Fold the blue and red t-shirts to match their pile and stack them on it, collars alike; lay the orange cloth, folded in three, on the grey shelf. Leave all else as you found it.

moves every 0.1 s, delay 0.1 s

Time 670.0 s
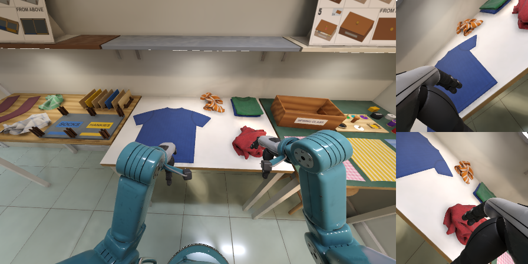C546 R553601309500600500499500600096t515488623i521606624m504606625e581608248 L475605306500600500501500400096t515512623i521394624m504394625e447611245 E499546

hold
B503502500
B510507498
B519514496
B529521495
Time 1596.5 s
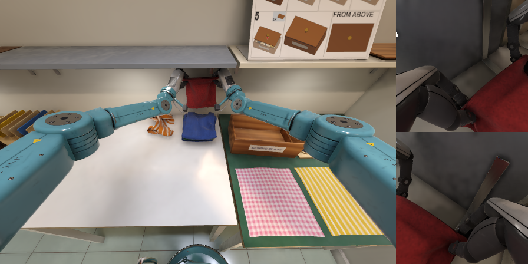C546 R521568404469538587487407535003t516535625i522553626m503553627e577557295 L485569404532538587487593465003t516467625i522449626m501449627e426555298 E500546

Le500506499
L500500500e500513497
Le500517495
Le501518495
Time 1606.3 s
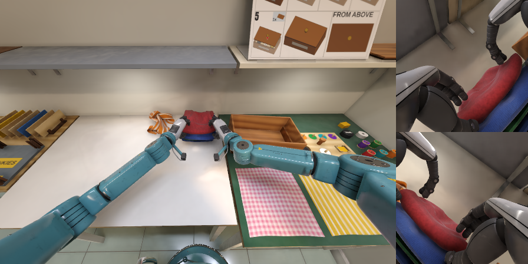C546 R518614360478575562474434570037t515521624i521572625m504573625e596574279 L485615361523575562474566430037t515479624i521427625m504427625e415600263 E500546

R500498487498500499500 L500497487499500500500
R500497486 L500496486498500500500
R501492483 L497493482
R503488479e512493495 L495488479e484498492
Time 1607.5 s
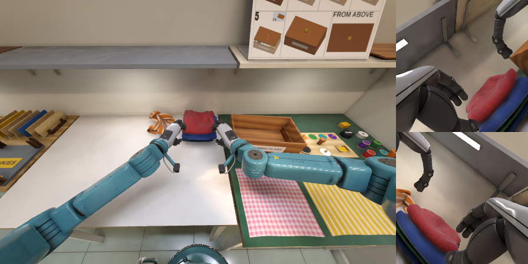C546 R519605344478576561474435571036t515521624i521572625m504573625e605570275 L481606345523576561474565428037t515479624i521427625m504427625e405599257 E500546

Lt505498501i500496500
Lt529484498i501481500m500487503
Lt548464485i504451489m500461502
Lt548445468i505441478m500441492
Lt522436456i504455478m500439479
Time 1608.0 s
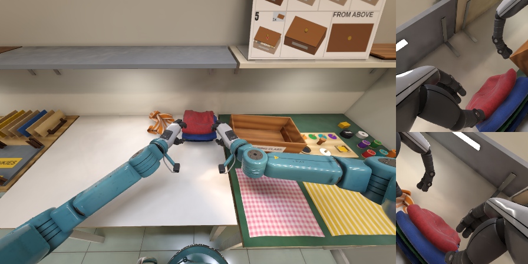C546 R519605344478576561474435571036t515521624i521572625m504573625e605570275 L481606345523576561474565428045t552459619i523395623m504403629e405599257 E500546

Lt495446459i502477484m500461480
Lt484468476i501492493
Lt489488492i501494494m501490491
Lt494496499i501496495m501493493
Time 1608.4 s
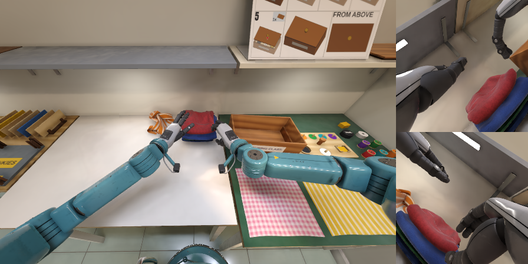C546 R519605344478576561474435571036t515521624i521572625m504573625e605570275 L481606345523576561474565428026t559398575i526361602m504353608e405599257 E500546

Rt504502501i500504501m500501500 Li501496495
Rt528516498i501520500m500513503 Lt497499501
Rt548537485i504549489m500539502 Lt499499500m500499499
Rt548555468i505559477m500558492
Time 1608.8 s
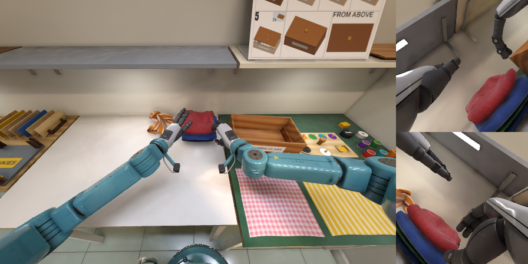C546 R519605344478576561474435571039t531528625i521584626m504580627e605570275 L481606345523576561474565428030t556396575i527357597m505347602e405599257 E500546

Rt522563456i505549474m500561479 Lt502500499
Rt494553461i502523484m500539480 Lt501500500
Rt485533474i501509492
Rt490514488i500505495m500509491 Lt500500501
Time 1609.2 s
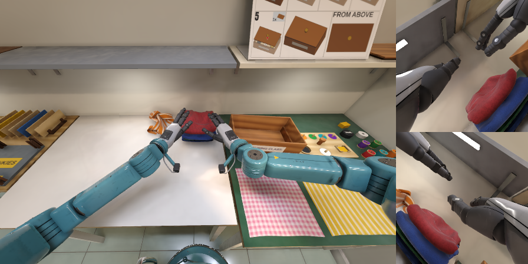C546 R519605344478576561474435571031t565596579i526639602m504645610e605570275 L481606345523576561474565428030t557396574i527356597m505346602e405599257 E500546

Rt494504498m500507494 Lt499500500
R498501504499501500500t498501500 L502501504500500501500t501500500
R496503511498502500500i500501499m501503497 L506504511498498501500t497499500
R493507520496503499500t499500501 L509507519496497501500
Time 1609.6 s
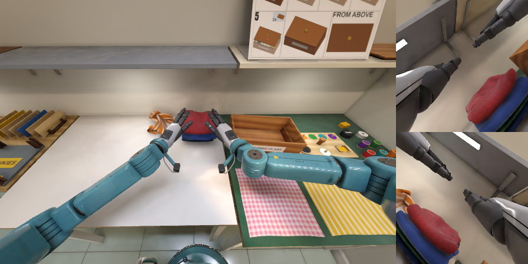C546 R519606346479577561475436572029t556604574i526644597m504653603e603570277 L482606347522576561474564428030t557396574i527356597m505346602e407599259 E500546

R491511527495504498500 L512509526495496502500t501500500
R491512531495504498500i500499500e477498517 L512512529495496502500t501500500
R493513532495504498500e477496517 L511513530494496502500
R494514531494503498500 L509513531494497502500
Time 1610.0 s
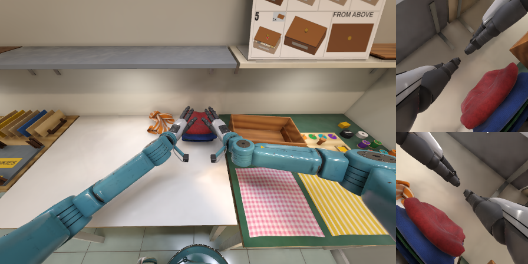C546 R516611357484581556477442578029t556604574i526643597m505654602e594570284 L486611357517581556477558422030t556396574i527356597m505346602e417598268 E500546

R496514532494503498500 L507514532494497501500
R497514532494503499500 L506514531495497501500
R497515531494502499500 L505515531495498502500
R497518528496501499500t503499500 L504519528496499501500t503501500
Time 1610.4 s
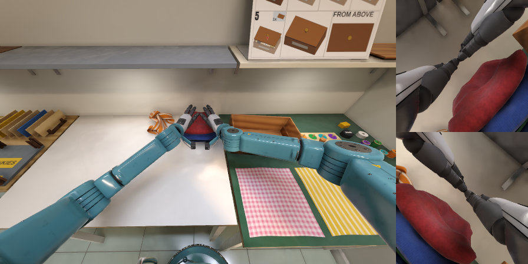C546 R515617371488587549480450584028t553605575i526643597m505654602e584569289 L489617371512586549480550416029t552395575i527356597m505346602e428593276 E500546

R497524522498501499500e475504506 L503524522498499501500
R497525514499500499500 L502525514499500501500
R498521506 L502521507
R498515501t505499499 L502515502
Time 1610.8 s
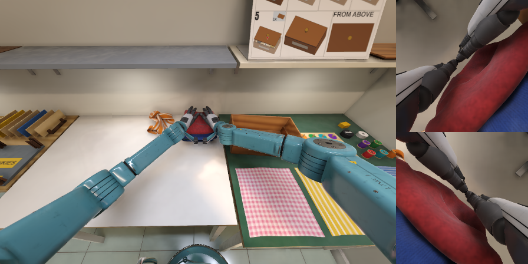C546 R514627379489588546481453586028t552605575i526643597m505654602e575572290 L489627379511588545480547414028t550394575i527356597m505346602e435591279 E500546

R498509500 L502509500t506502500
R497506499 L502506499
R498506499t509497499 L502507499t510504499
R498508499t506498499 L502508499
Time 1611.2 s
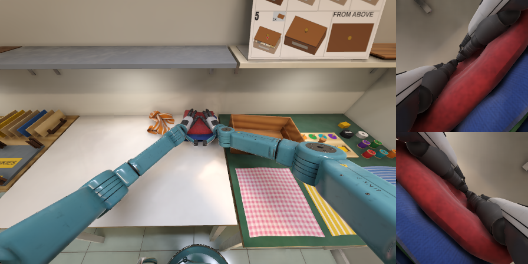C546 R515631380489588546481453586028t552605574i526643597m505654602e574574289 L489631380511588546481547414028t550394575i527356597m505346602e436592279 E500546

R497508498t507497499 L502509499
R496508498t508497499 L502508499t508503500
R497508499t508497499 L502509498t509503500
R497508499t507498500 L502508498t510503500
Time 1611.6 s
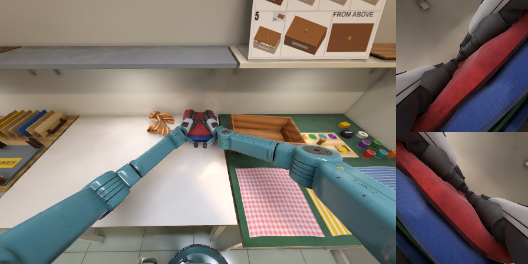C546 R515634380489588546481453586029t553605574i526643596m505654602e572576288 L489634380511588546481547414029t552395574i527356596m505346602e437593278 E500546

R497506499t508497500 L503506499
R497504499 L503504499t509503500
Lt512505500i499501501
Rt509497500m499499501
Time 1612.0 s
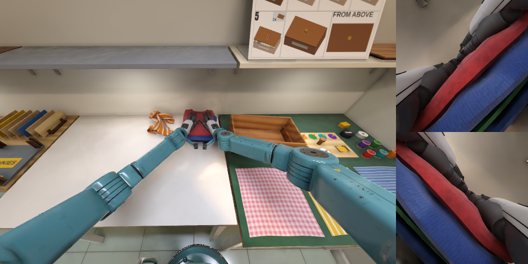C546 R515636380489588546482453586029t553604574i527643596m505654601e571577288 L489636380511588546481547414029t552395574i527356596m505346602e438593278 E500546

Rt510497499 Lt513505500
Ri500500501
Rt509497499 Lt513506499
Lt514506499
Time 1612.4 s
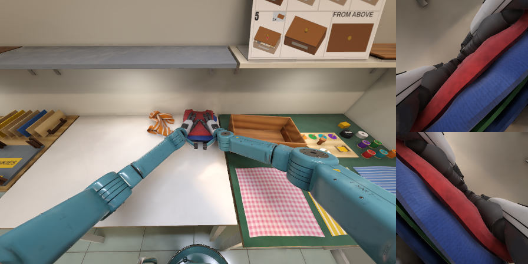C546 R515636380489588546482453586029t554605574i527644596m504653602e571578288 L489636380511588546481547414029t553395574i527357597m505346602e438593278 E500546

Rt510496500 L503502499
hold
Ri501499501 Lt514506500
Rt511496499 Lt514506500
hold
Lt515506500m499501501
Rt511495499
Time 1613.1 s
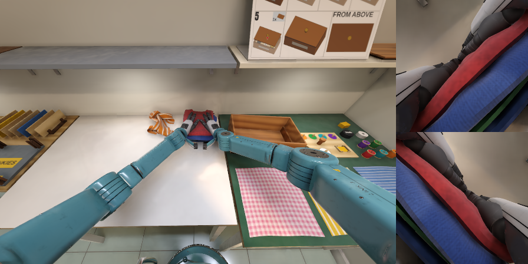C546 R515636380489588546482453586029t554604574i527643597m504653602e571578288 L489636380512588546482547414030t554396574i527357597m505346602e438593278 E500546

Ri499500500
hold
Rt512496499m500501500
hold
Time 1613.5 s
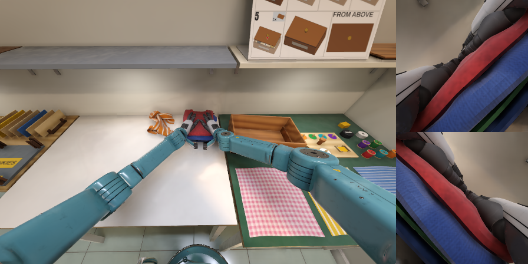C546 R515636380489588546482453586030t555603574i527643597m504654602e571578288 L489636380512588546482547414029t555396575i527357597m504347602e438593278 E500546

Rt511496499
Rt510496499 Lt514506499
Rm499499501 Lt513506499m500500499
Rt512495499
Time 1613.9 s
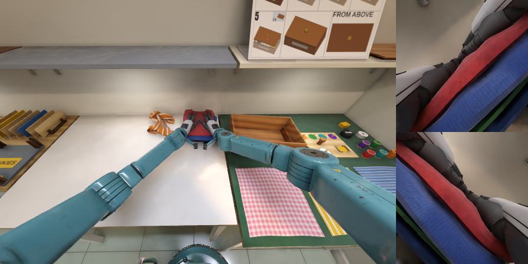C546 R515636380489588546482453586030t555604574i527644597m504654602e571578288 L489636380512588546482547414030t555396574i527357597m504347602e438593278 E500546

Rt513495499 Lt515507499
R495501498 Lt519509499
Rt514494498 Lt513505499i500500501
Rt512495498m500499500 Lm500500501
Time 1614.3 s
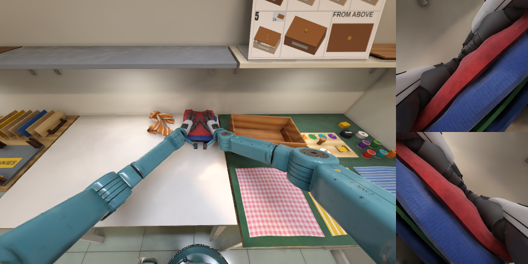C546 R515636380489588546482453586030t555603574i527644597m504654602e571578288 L489636380512588546482547414031t556397574i527356596m504347601e438593278 E500546

Lt511504499
Rt508498499m500500499 Lt509503500
Lt508503500i500501501
Rt506499500i500499500 Lt506502501
R496501499500499498500t505499500 Lt506502501
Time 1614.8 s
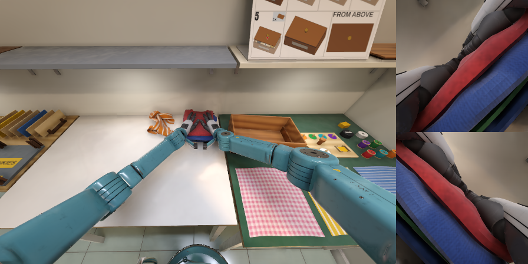C546 R515636380489588546482453586030t555604573i527644597m504653601e571578288 L489636380512588546482547414030t554396573i527356597m504347602e438593278 E500546

R496501499t504499500 Lt505502501
Rt505498500m500500501 Lt508503500i500501500
Rt505498500 Lt506503500
Rt504499500
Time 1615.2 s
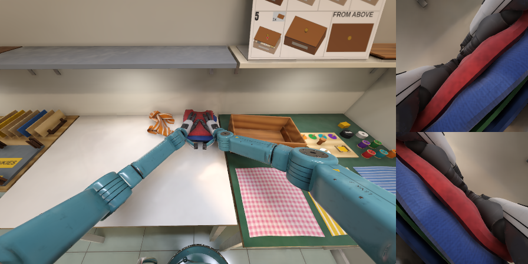C546 R515636380489588546482453586029t553604574i527643597m504654601e571577288 L489636380511588546481547414029t552396574i527357597m504347602e438593278 E500546

R497496499t501500500 L502497499t506502500e495497502
R497488499 L502489499t502500501
R498479499t501500500 L501479499t506502501
R500471499t501500499e513481507 L500471498t499499501i500499500
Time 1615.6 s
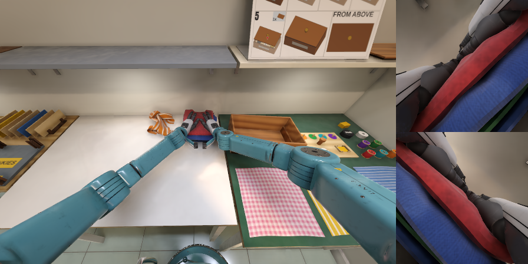C546 R514633380489588546481453586028t551605574i527643597m504654602e573575289 L489633380511588546481547414029t551395574i527357597m504347602e436592279 E500546

R501467495t500500499e517478506 L496468495
R501468488499499499500 L492469489
R502473481498498499500t501500500 L488473484499500501500t501500500
R503477477499497499500t501500501 L486477480498500501500t504501500
